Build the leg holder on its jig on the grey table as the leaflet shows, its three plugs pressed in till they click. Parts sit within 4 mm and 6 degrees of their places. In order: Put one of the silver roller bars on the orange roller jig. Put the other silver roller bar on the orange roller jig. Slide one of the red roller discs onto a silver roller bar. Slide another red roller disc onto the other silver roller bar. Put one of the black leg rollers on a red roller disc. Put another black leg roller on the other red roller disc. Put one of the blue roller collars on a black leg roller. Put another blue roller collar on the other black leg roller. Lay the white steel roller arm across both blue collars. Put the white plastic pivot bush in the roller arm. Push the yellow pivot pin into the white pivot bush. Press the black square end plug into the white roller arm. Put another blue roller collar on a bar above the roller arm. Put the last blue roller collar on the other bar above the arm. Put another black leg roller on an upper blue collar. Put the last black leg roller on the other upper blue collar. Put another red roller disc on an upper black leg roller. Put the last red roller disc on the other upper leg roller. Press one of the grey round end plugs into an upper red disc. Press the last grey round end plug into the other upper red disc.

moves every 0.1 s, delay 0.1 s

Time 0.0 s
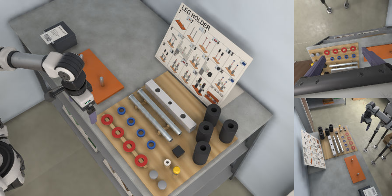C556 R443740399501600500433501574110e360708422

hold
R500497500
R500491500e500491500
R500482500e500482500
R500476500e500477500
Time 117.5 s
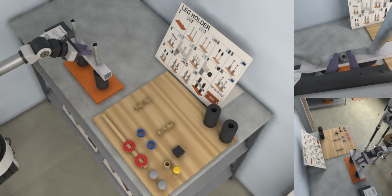C556 R433770494563560550561501421038e324746412

hold
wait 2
R493492494
R487485488
R488483482500502501500
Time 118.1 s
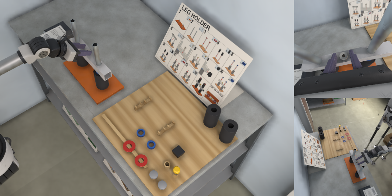C556 R431766492563560550561501421038e321745410

R496486477500504501500
R508490468500506500500
R519495459499508500500
R527499454499509500500e499495500
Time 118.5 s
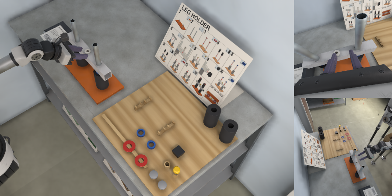C556 R433762478567560544555501416038e318743407

R531502454499509500503e503497504
R534505454500509500500
R535506455500509501500
R536506456500510501500
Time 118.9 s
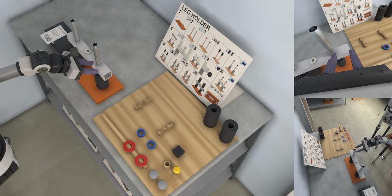C556 R447763459571561535543501410041e321742410

R536506457499510500500
R536507457499509500500
R536507457500509500500
R537507457500510500500
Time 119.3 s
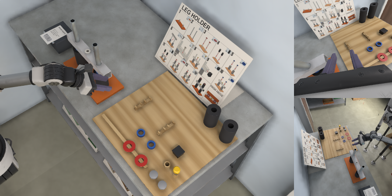C556 R463766440575561525531501405041e330744417

R537507457499510500500
R537507457499509500500
R537507458500509500500e537503520
R537507458500510500500e539501519
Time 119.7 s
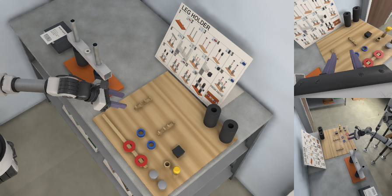C556 R479769422578561514517500401041e345746426

R536507458500510500500
R536507457500510500500
R537506457500510500500
R537506458500510500500
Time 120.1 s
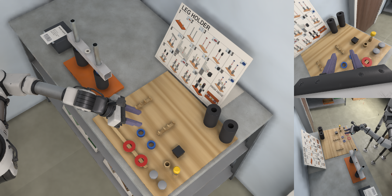C556 R495772404579562502502501400041e364748433

R536507458500509500500
R536507458500509500500e551503504
R536507458499510500500e550501501
R536509457499510500500e549504498
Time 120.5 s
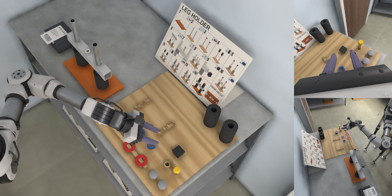C556 R510775386578562491488500401041e386749435

R534511458500510500500e548504495
R531515462500509500500
R526518468500508499500
R517520478500507499500
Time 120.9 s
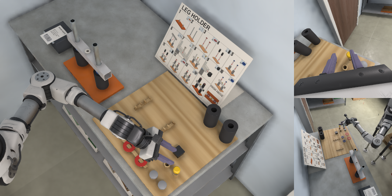C556 R524781370576562480475500403041e404752431

R508519489500505500500
R503511496
hold
hold
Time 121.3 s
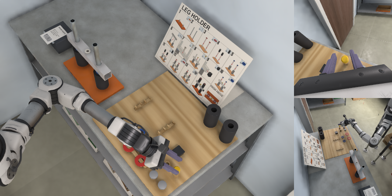C556 R526787367575562477471500404041e407755430

hold
R500509501
R501518501500500499500
R501521501
R500519500
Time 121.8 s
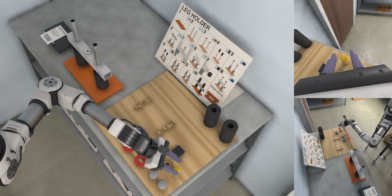C556 R526791367575561477471500404041e406759429

R500511500
R500504500
hold
R500500500500500500474
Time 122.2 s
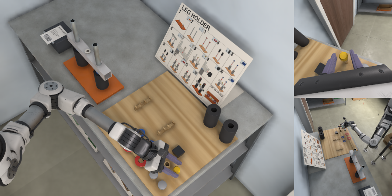C556 R526795367576561477471500404041e406761429

hold
hold
hold
hold
hold
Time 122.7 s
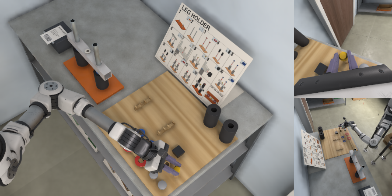C556 R526795367576561477471500404025e406761429

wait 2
R500489500e502489503
R500478500
R500472500
R499472502500499500500
